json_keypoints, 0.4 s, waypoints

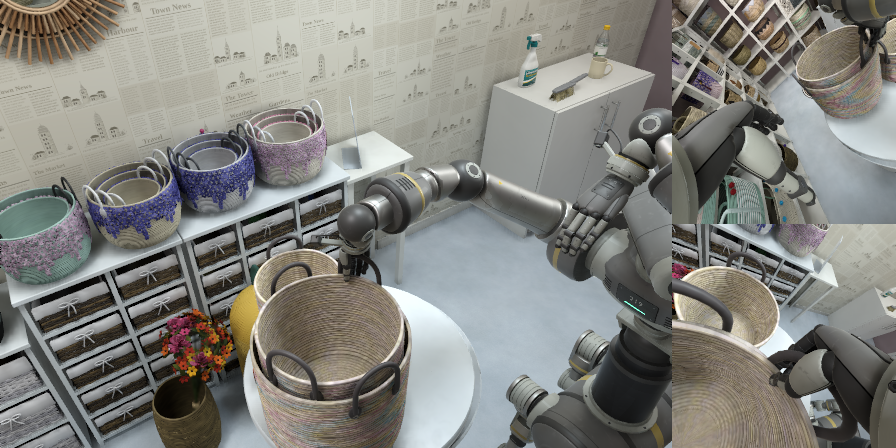R 702 -398 1139, 16 14 -98, -56 -80 -21, 1, tips 14 31 104, 18 46 106, 3 43 104, -11 38 101, -24 41 92. L 429 -63 1352, 0 0 -100, -100 0 0, 81, tips 13 10 103, 18 -89 104, 3 -90 105, -11 -90 102, -24 -88 86. Camera 1154 306 1935, -41 -67 -61, -84 54 -3
{"right": {"points": [682.1, -415.0, 1256.5, 707.6, -389.8, 1141.5, 695.9, -406.4, 1137.2], "thumb": [14.2, 31.3, 104.0], "index": [18.2, 46.1, 106.5], "middle": [2.7, 43.0, 103.8], "ring": [-10.6, 38.2, 101.4], "little": [-23.6, 40.6, 91.7]}, "left": {"points": [429.2, -62.4, 1472.1, 378.5, -62.5, 1352.3, 479.1, -62.5, 1352.0], "thumb": [12.6, 10.3, 103.3], "index": [17.7, -89.0, 104.3], "middle": [3.3, -89.5, 105.3], "ring": [-10.5, -90.1, 102.1], "little": [-23.6, -87.9, 85.7]}}

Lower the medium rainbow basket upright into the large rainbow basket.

{"right": {"points": [680.8, -415.1, 1269.5, 707.0, -389.9, 1154.7, 695.8, -405.9, 1150.4], "thumb": [15.6, 63.9, 85.7], "index": [15.2, 21.7, 93.7], "middle": [3.9, 36.8, 100.1], "ring": [-9.2, 34.9, 100.1], "little": [-23.5, 40.5, 91.7]}, "left": {"points": [428.5, -62.0, 1472.1, 377.9, -62.2, 1352.3, 478.5, -62.2, 1352.0]}}
